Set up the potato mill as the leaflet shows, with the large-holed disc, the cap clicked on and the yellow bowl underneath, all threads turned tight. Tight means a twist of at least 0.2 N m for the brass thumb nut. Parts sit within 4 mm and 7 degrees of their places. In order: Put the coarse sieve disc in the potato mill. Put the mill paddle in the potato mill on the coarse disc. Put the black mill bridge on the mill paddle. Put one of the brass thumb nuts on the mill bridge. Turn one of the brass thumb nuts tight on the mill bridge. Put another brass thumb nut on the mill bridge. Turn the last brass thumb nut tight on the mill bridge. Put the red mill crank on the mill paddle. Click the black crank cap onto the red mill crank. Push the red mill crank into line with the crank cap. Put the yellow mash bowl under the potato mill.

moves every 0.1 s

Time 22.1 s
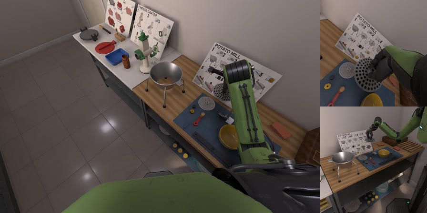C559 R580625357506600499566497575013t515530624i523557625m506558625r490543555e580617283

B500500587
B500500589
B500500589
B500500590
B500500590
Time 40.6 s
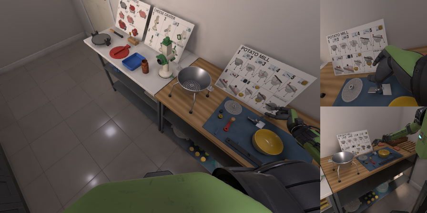C559 R652657343458563565582495558021t515521625i515572626m506543574r490540566e618589248

R507510471504496508500
R505508476502498506500
R503506483502499504500
R501503491501499502500
hold
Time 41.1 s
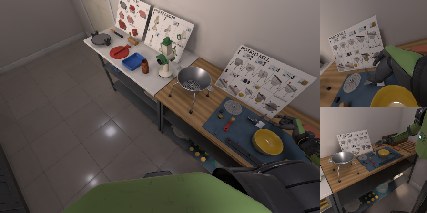C559 R654660334451557565580500560021t515521625i515572626m506543574r490540566e616592246

hold
R499500501500501500500
R498503504500502500500
R495507508500504500500
R493512512500507500500
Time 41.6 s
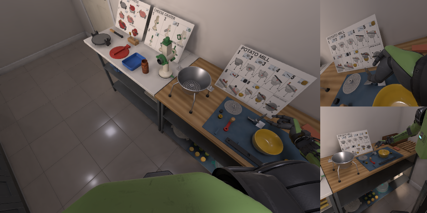C559 R652662336453557567582500557021t515521625i515572626m506543574r490540566e615594247

R493514514500508500500
R492515514500508500500
R493513513500507500500
R495509509500505500500
R497506505
